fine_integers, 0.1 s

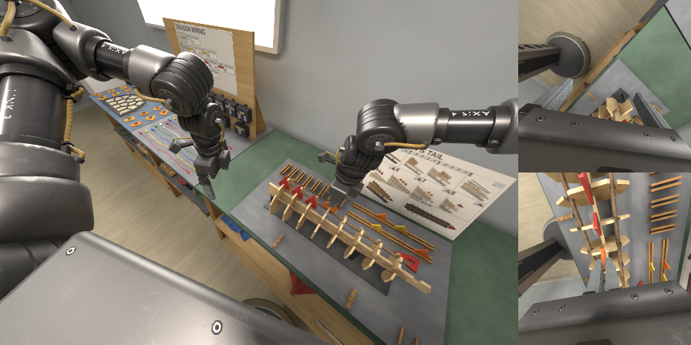R 491 -90 257, 0 0 -100, 94 -34 0, 5. L 401 260 323, 0 0 -100, 99 16 0, 110. Base. Camera 125 28 728, 63 23 -74, 34 -94 0
49088,-8999,25668,25727,17984,-14,488,40068,26038,32270,20355,23925,-40,11000,0,0,0

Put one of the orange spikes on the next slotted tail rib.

49105,-8992,24276,25725,17977,-4,44,40074,26018,32270,20356,23926,-40,11000,2,0,-1
